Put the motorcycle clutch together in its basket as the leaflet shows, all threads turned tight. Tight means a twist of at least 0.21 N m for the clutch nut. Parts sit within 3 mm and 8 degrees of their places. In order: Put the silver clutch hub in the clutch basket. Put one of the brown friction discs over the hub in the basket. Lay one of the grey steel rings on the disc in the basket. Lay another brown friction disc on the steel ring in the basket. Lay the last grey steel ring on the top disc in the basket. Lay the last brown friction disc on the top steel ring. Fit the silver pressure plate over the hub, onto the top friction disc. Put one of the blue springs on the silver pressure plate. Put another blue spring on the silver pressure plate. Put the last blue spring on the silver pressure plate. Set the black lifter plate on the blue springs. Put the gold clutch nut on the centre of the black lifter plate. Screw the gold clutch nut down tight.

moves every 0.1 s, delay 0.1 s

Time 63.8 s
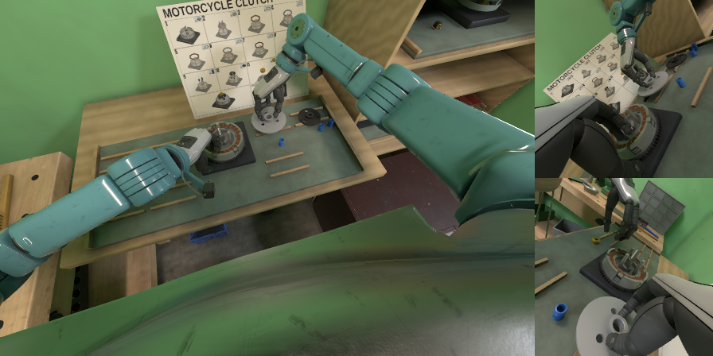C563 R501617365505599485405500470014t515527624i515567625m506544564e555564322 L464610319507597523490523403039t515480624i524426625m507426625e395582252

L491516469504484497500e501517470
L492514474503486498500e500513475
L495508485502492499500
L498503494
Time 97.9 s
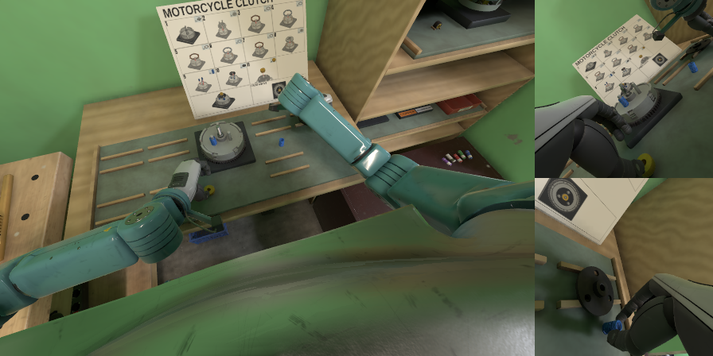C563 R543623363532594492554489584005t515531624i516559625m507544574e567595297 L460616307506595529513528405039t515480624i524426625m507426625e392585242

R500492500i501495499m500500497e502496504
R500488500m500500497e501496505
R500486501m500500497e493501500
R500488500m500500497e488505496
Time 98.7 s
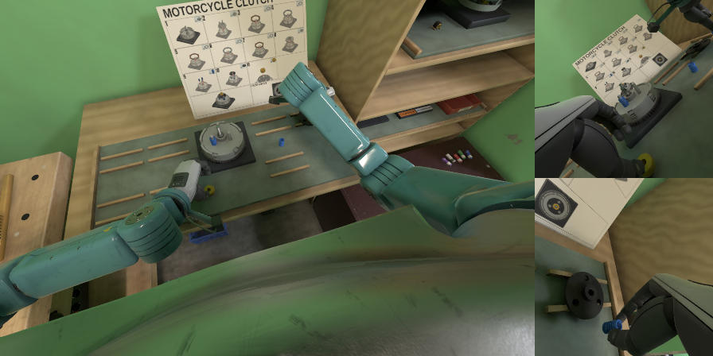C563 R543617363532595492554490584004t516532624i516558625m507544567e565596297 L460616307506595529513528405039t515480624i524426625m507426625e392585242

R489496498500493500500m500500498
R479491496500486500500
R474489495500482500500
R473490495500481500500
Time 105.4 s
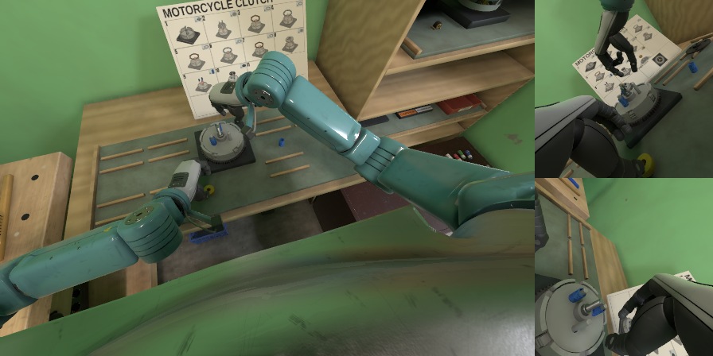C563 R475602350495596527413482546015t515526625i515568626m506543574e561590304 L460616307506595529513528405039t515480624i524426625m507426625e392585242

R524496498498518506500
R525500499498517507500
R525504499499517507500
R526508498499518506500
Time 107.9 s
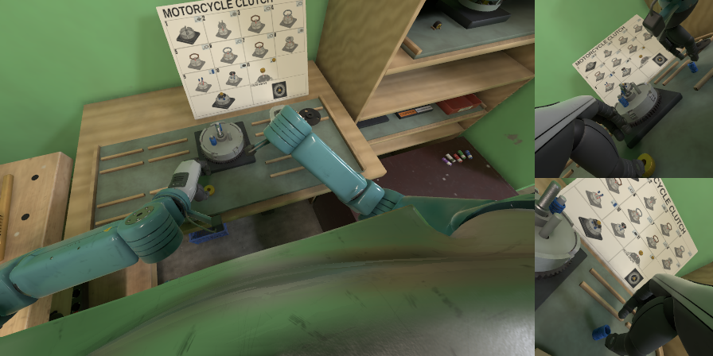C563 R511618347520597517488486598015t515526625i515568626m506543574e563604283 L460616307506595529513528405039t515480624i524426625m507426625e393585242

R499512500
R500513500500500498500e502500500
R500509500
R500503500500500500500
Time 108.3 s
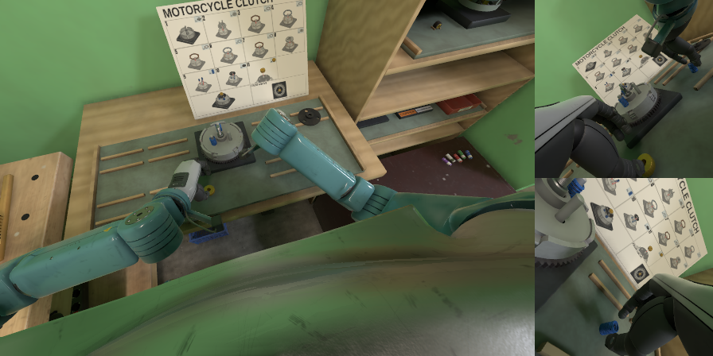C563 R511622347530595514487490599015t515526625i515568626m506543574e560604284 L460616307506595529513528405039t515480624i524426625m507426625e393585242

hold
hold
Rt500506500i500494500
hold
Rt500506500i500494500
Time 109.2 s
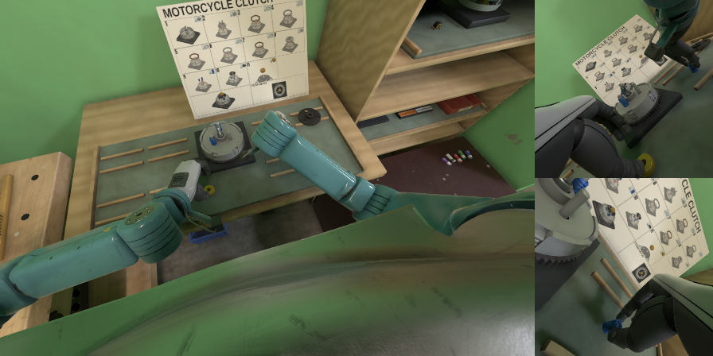C563 R511623347530595514487490599004t515533625i516561626m506543574e561603284 L460616307506595529513528405039t515480624i524426625m507426625e392585242

Rt501507497i501492497m500500497
R500498500
R500493500t501510498i501491498m500500497
R500488500m500500497
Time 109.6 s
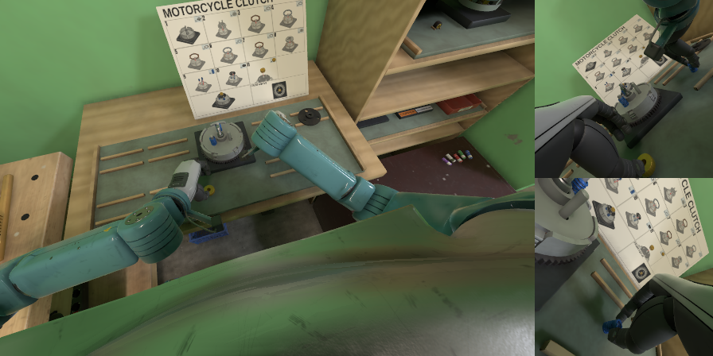C563 R511622347530595514487490599003t516533624i516559626m506543572e561603284 L460616307506595529513528405039t515480624i524426625m507426625e393585242

R500485500
R500487500m500500497
hold
Rm500500497
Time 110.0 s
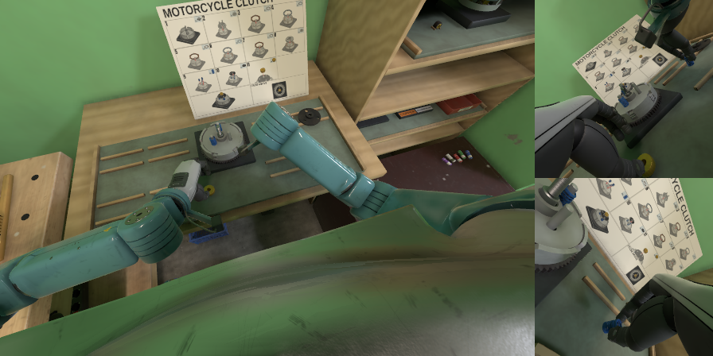C563 R511617347529595514487490599002t516534625i515560626m506543569e560603286 L460616307506595529513528405039t515480624i524426625m507426625e393585242

hold
hold
R491492499500499500500m500501498
R481484498500498500500
R470475496500496500500
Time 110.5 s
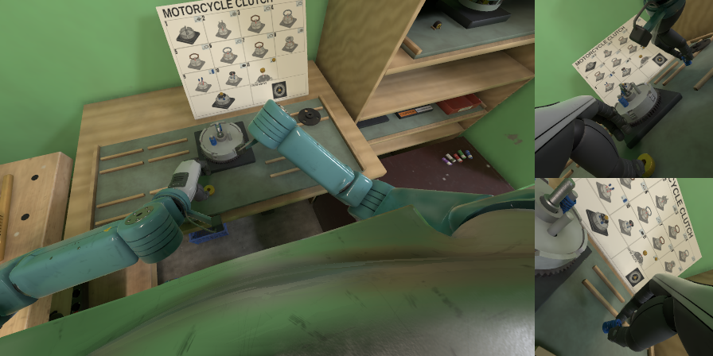C563 R509616347529595514487490599003t516534625i515560626m506544566e558602287 L460616307506595529513528405039t515480624i524426625m507426625e392585242

R463470495500495500500
R459467495499494500500
R458467495499494500500
R455472494500494500500e466478518
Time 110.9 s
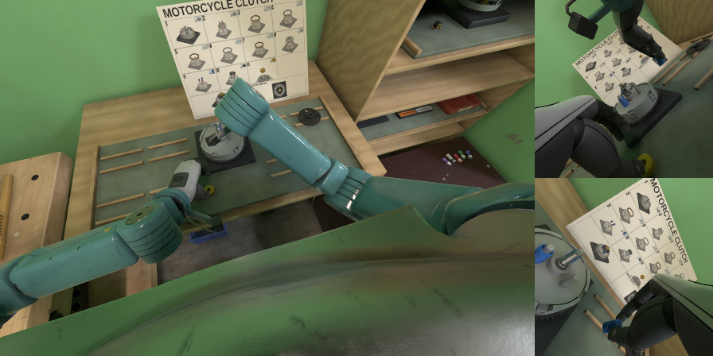C563 R493603345528595516479490597003t516534625i515560626m506545565e545598292 L460616307506595529513528405039t515480624i524426625m507426625e393585242

R455480493500494500500e474474522
R462491495500495500500e483478519
R471501496500496501500e490485512
R484511498500497501500e500493507
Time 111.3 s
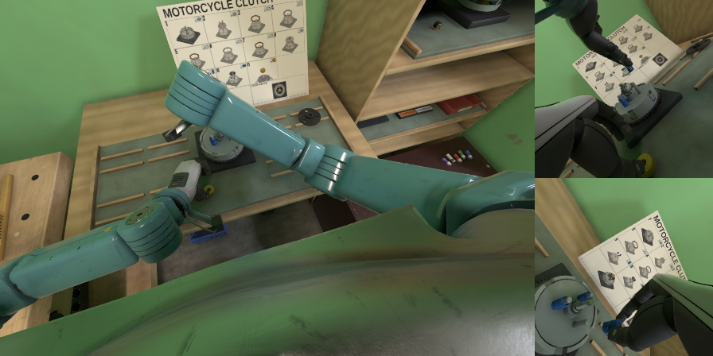C563 R476596343528594518472490595003t516534625i515560626m506545565e533589300 L460616307506595529513528405039t515480624i524426625m507426625e393585242

R494516499e507498505
R500512500e507501503
R501505500
hold
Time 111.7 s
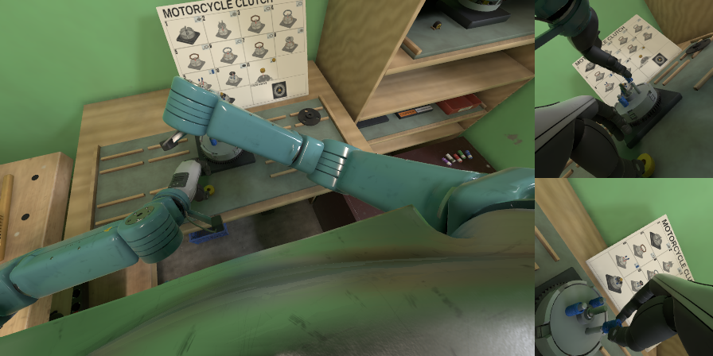C563 R473601342527595519470490595003t516534625i515560626m506545565e534587302 L460616307506595529513528405039t515480624i524426625m507426625e392585242

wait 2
R499499500499500500500
R499498499499500499500e499495505
Re500495505
hold
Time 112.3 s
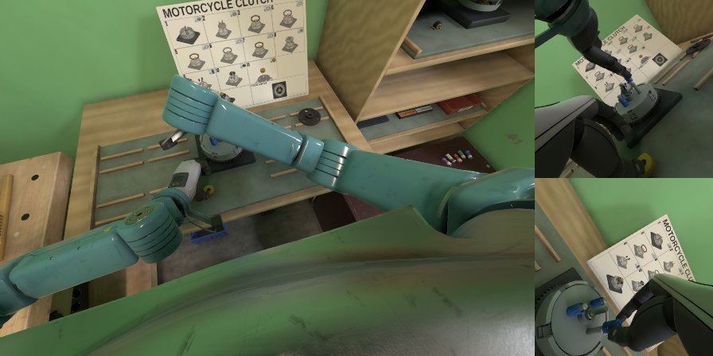C563 R473601342527595518470491595003t516534625i515560626m506545565e534586303 L460616307506595529513528405039t515480624i524426625m507426625e392585242

hold
R500503500 L502502493
R500507500501500499500 L504504486
R500510500 L505505482
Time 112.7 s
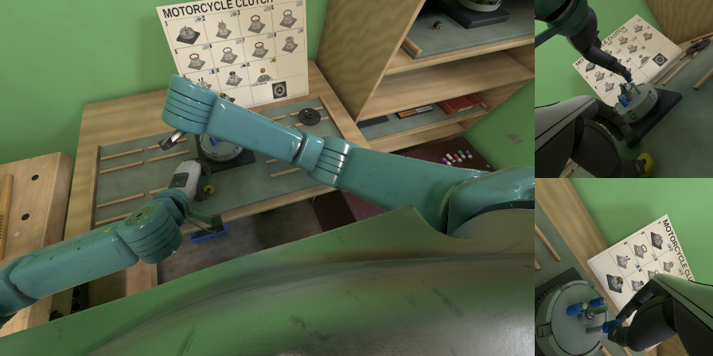C563 R473601342527595518470491595003t516534625i515560626m506545565e534586303 L461616306506595529513528405039t515480624i524426625m507426625e393585242

R500512500 L505504484e502504495
R500515500t500508497 L503503490
R500517500
R500515500
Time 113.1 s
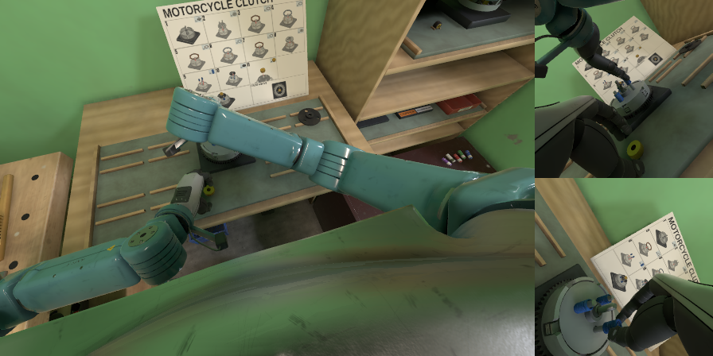C563 R473606342528594518470490595003t516534625i515560626m506545565e535588302 L463618300506595530513529405039t515480624i524426625m507426625e393587239

R500511500
hold
R500502500
hold
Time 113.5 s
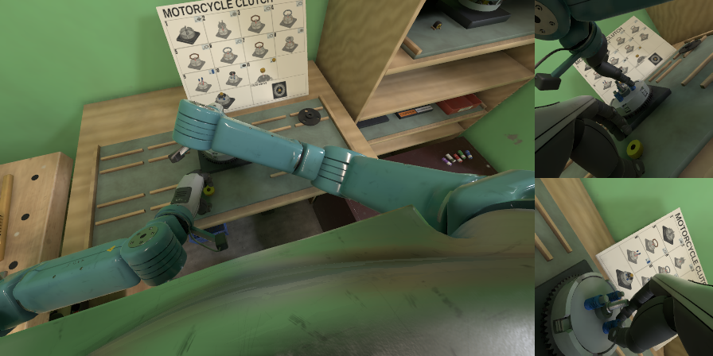C563 R473610342528594518470490595003t515534624i515559626m506545565e536589301 L463618300506595529513528405039t515480624i524426625m507426625e393587239

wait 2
Rt500504499i501495499
Rt499500500i500499500
Rt500499500i500501500
Rt500498500i500502500
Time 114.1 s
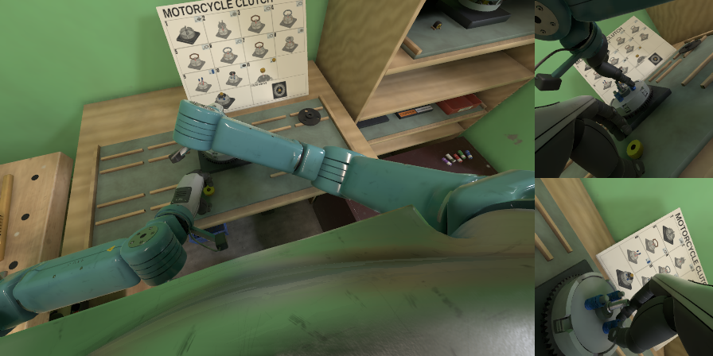C563 R473611342528594518470490595004t515533625i516560627m506545565e536589300 L463618300506595529513528405039t515480624i524426625m507426625e393587239

Rt501498500i500502500
Rt500497500i499503500
Rt500494500i499507499m500499503
Rt500496500i500506499m500499505
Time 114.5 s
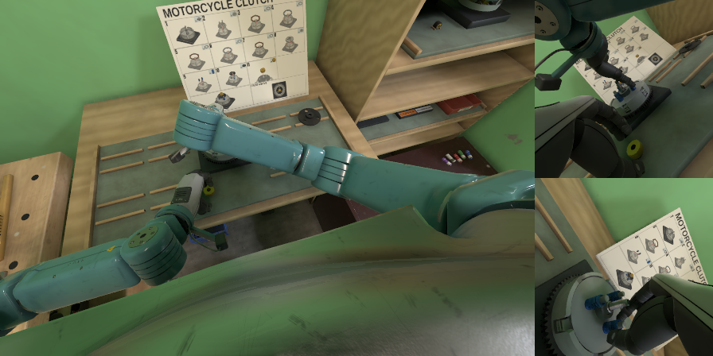C563 R473611342528594518470490595008t515530625i515563627m506545565e536589300 L463618300506595529513528405039t515480624i524426625m507426625e393587239

Ri500504499m500501504
Ri500501500m500501504
Rm500500502
Ri500499500m500500502
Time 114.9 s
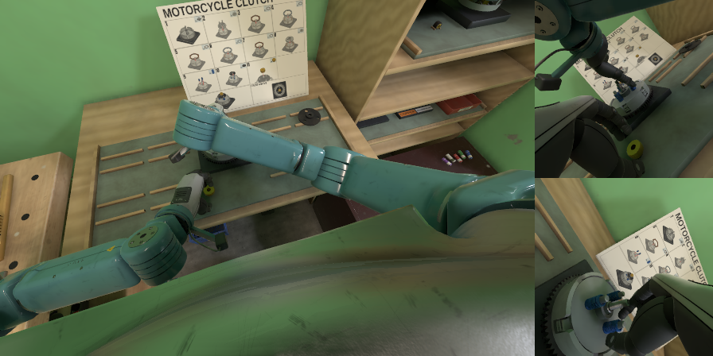C563 R473611342528594518470490595014t515527625i515568626m507544571e536589300 L463618300506595529513528405039t515480624i524426625m507426625e393587239

R501495500m500500502
R503486501
R510483505501500501500t500495500i500504500m500500502
R521488511502500503500t500490500i500510500
R532496516502499505500t500485500i500515500e537505506
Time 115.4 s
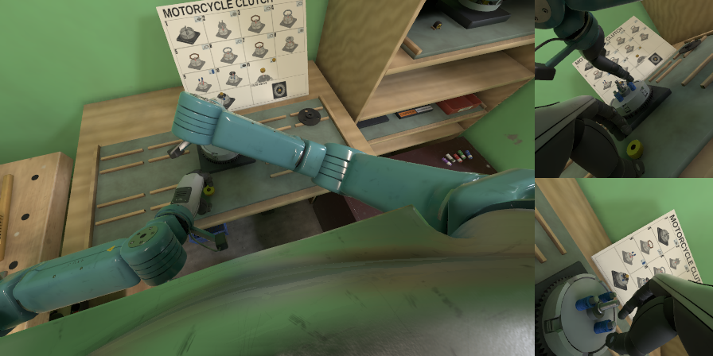C563 R475606343528594519470490595015t515526625i515568626m507544573e537588302 L463618300506595529513528405039t515480624i524426625m507426625e393587239

R541504520503499507500t500483500i500517500m500499501e550508503
R546509523503499508500t500481500i500518500
R548511523503498507500t500481500i500518500
R548510524503498507500
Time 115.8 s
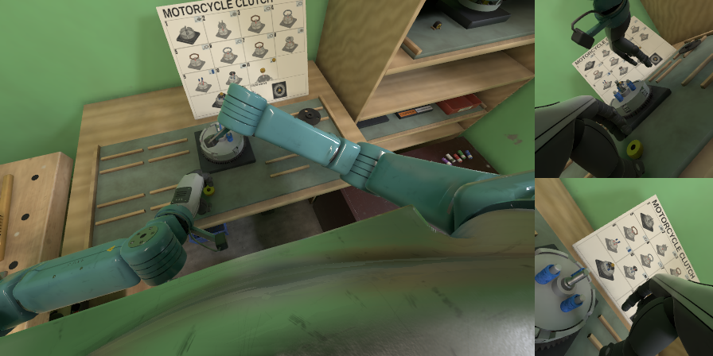C563 R490607351518596523470483594043t515507625i515587626m507544574e555591303 L463618300506595529513528405039t515480624i524426625m507426625e393587239

R548510524503499507500t500493499
R548510523503499507500e555494488
R548510523503499507500e553490487
R547510523504499508500e550488485
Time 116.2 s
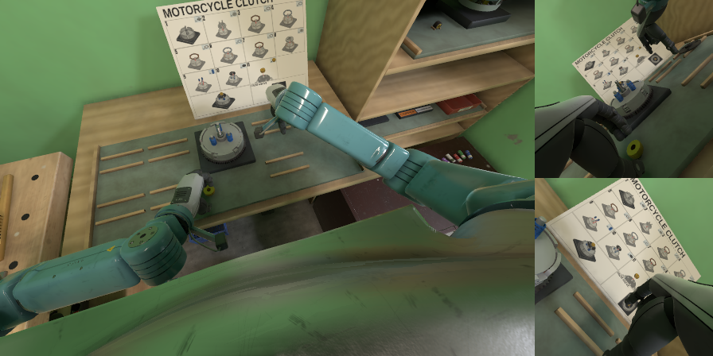C563 R510611361508596527470476592062t515495625i515600626m507543574e579591299 L463618300506595529513528405039t515480624i524426625m507426625e393587239

R547511523504499508500e545486483
R543510521503498507500
R537508518502499506500
R524505512502499504500
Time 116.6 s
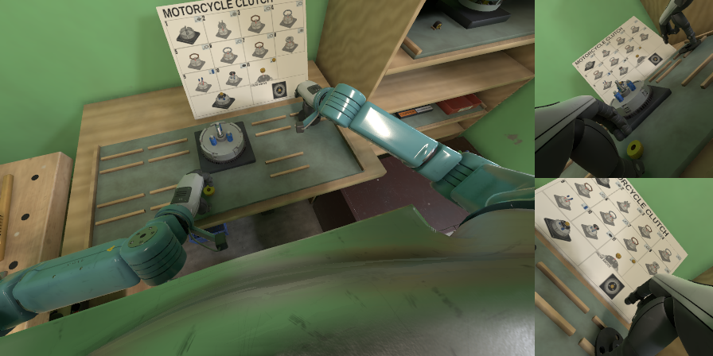C563 R529615371497595532471469590062t515494624i515599626m507543574e598586292 L463618300506595529513528405039t515480624i524426625m507426625e393587239

R511502506
hold
hold
hold
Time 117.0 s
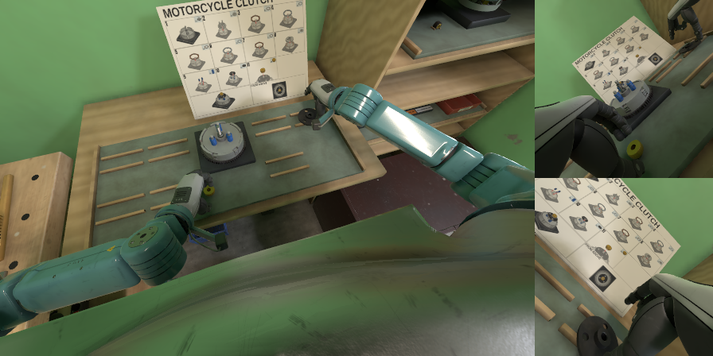C563 R535617374493594533471466590062t515494624i515599626m507543574e602583290 L463618300506595529513528405039t515480624i524426625m507426625e393587239

hold
hold
R499501500
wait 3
R500504501495501496500
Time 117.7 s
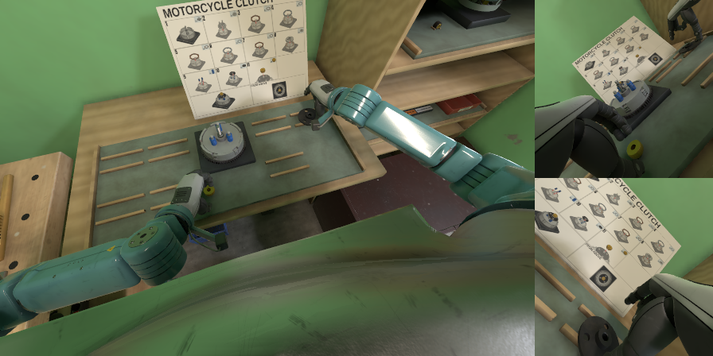C563 R535617374493594533471466590062t515494624i515599626m507543574e602583290 L463618300506595529513528405039t515480624i524426625m507426625e393587239

R499508502490502491500
R498509502487502489500
R498510502487501490500
R499510502487501490500
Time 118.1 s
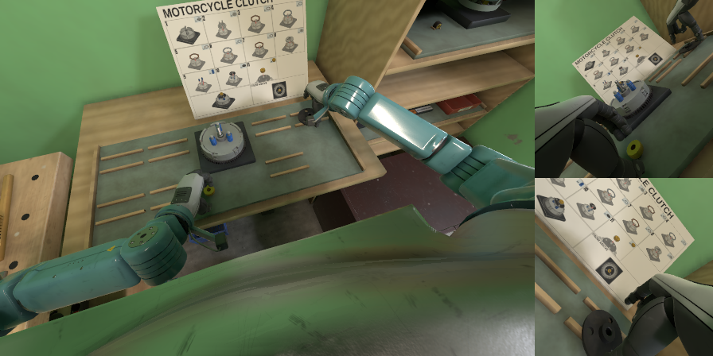C563 R535620374504597522470480593062t515494624i515599626m507543574e598583295 L463618300506595529513528405039t515480624i524426625m507426625e393587239

R499510502488501490500
R499511501493501494500
R500512500
R500508499
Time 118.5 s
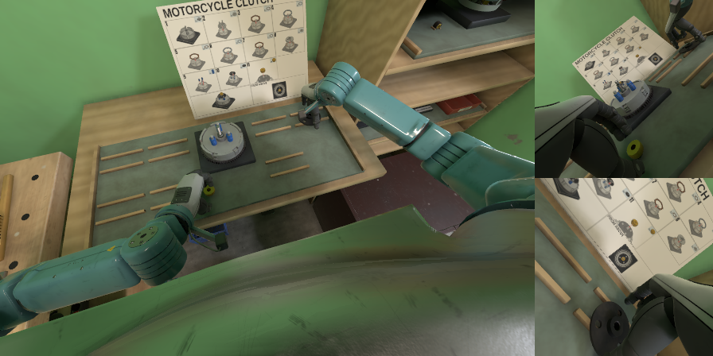C563 R535624375516598507470498595062t515494624i515599626m507543574e591582301 L463618300506595529513528405039t515480624i524426625m507426625e393587239

R500503500500500500500
hold
hold
hold
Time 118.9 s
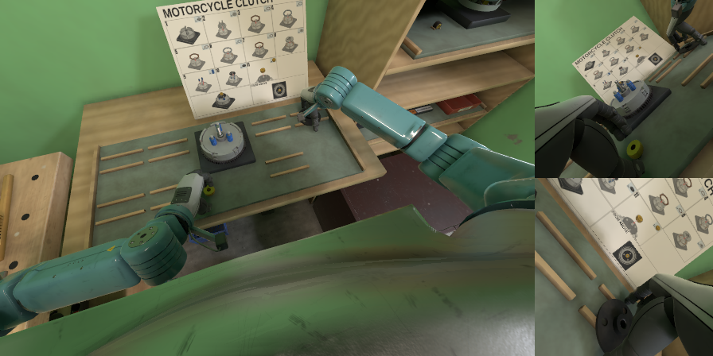C563 R535626374516598507470498596062t515494624i515599626m507543574e590583301 L463618300506595529513528405039t515480624i524426625m507426625e393587239

hold
hold
R501499501
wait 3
Rt500506500i500498500
hold
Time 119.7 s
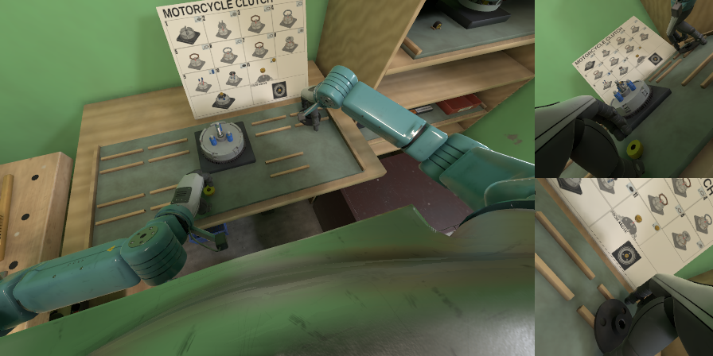C563 R535626375516598507470498596062t515494624i515599626m507543574e591583301 L463618300506595529513528405039t515480624i524426625m507426625e393587239

Ri500498499
Rt500505500i500497499
Rt500505500i500497500
Rt500505500i500495500
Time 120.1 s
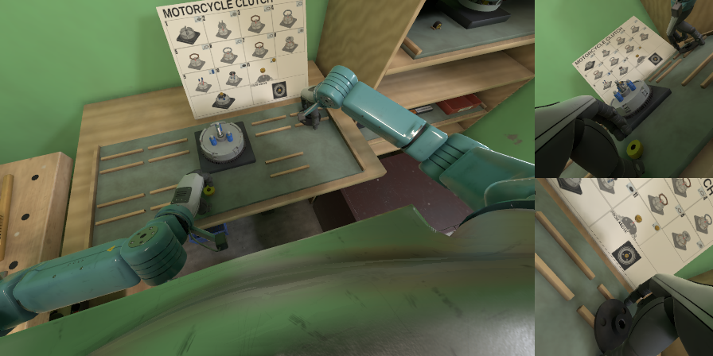C563 R535626375516598507470498596054t515500624i515596625m507543574e591583301 L463618300506595529513528405039t515480624i524426625m507426625e393587239

Rt500502500i500494500
Rt500499500
Rt500502500i500499500
Rt500508501i500496501m500500498
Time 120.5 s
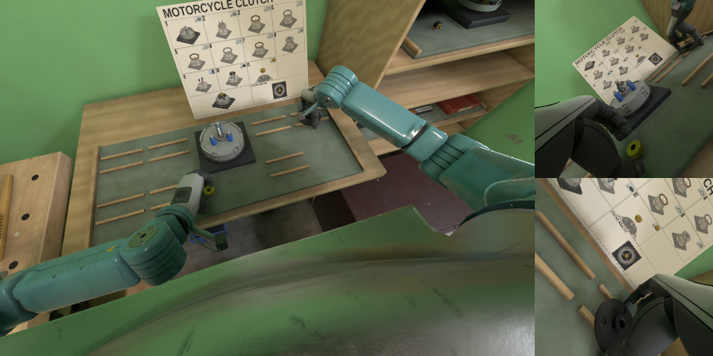C563 R535626375516598507470498596049t515503624i515590625m507543574e591583301 L463618300506595529513528405039t515480624i524426625m507426625e393587239

Rt500512500i500493501m500500497
Rt500510500m500500497
Ri500491501m500500497
Rm500500497
Rm500500497
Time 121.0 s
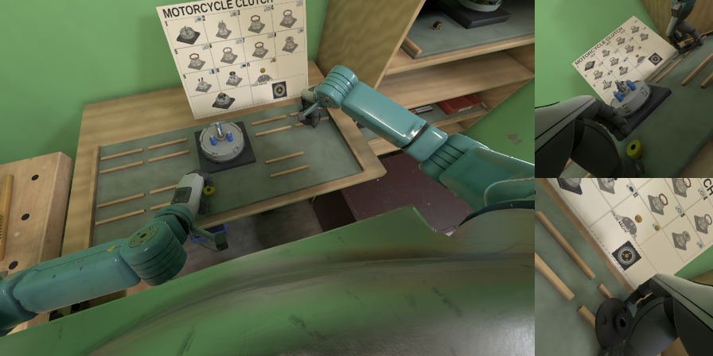C563 R535626375516598507470498596046t515506624i515591626m507543571e591583301 L463618300506595529513528405039t515480624i524426625m507426625e393587239

R500498500m500500497
R500495500
R500492500m500500497
R500489500
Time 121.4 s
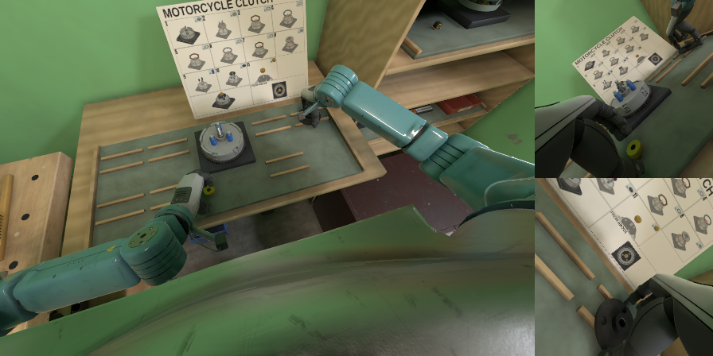C563 R535626375516598507470498596047t515506624i515591626m507544568e591583301 L463618300506595529513528405039t515480624i524426625m507426625e393587239

R500486500m500500497
R500488500
R500494500
Rm500501499
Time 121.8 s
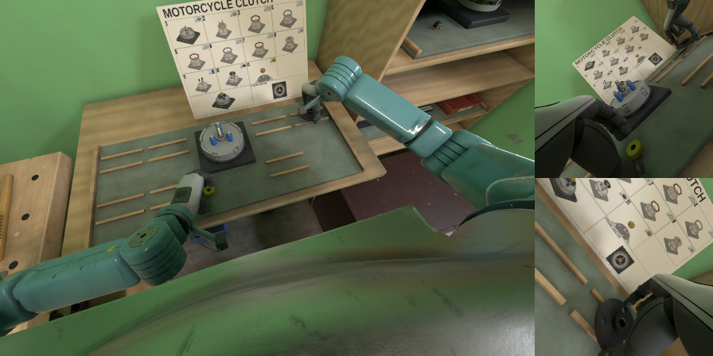C563 R535620375516598507470498596047t515506624i515591626m507544564e591581302 L463618300506595529513528405039t515480624i524426625m507426625e393587239

hold
hold
R490493496
R480487491
R470480486
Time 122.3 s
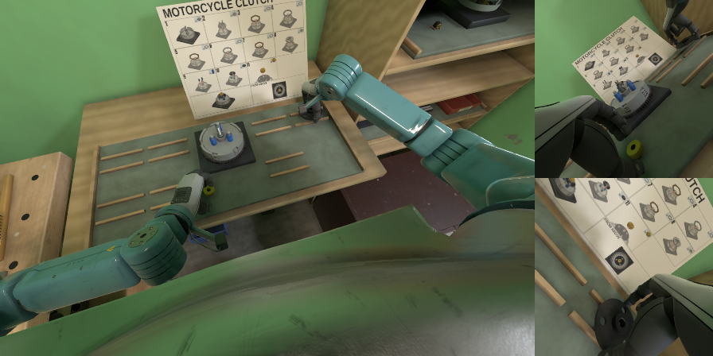C563 R534619374516598507471498596047t515506624i515591626m507544563e590581303 L462618300506595529513528405039t515480624i524426625m507426625e393587239

R464477483500500501500
R459474482e473499514
R459474482
R458474482499500501500
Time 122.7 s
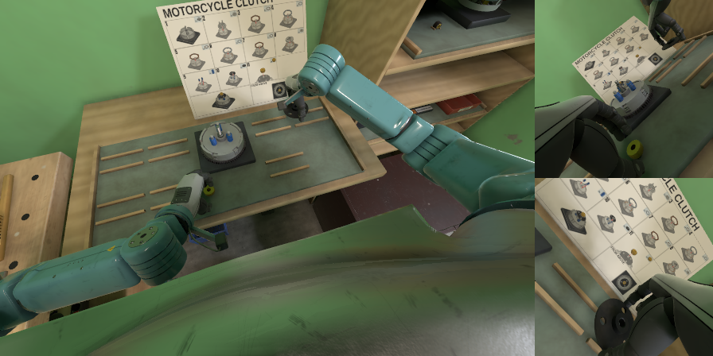C563 R519610368515599507470498595047t515506624i515591626m507544563e581582307 L463618300506595529513528405039t515480624i524426625m507426625e393587239

R458476481
R456480480
R455486480500500501500
R454492479
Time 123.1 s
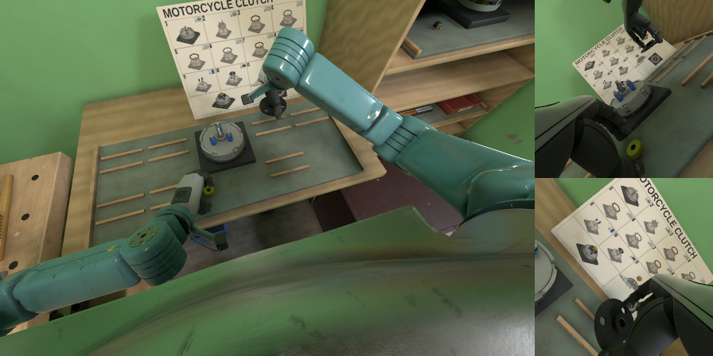C563 R502600360514599506470498596047t515506624i515591626m507544563e566581312 L463618300506595529513528405039t515480624i524426625m507426625e393587239

R453497478500500501500e461497502
R452499478500500501500e465489506
R453500479500500501500e468482509
R459500482e469485505
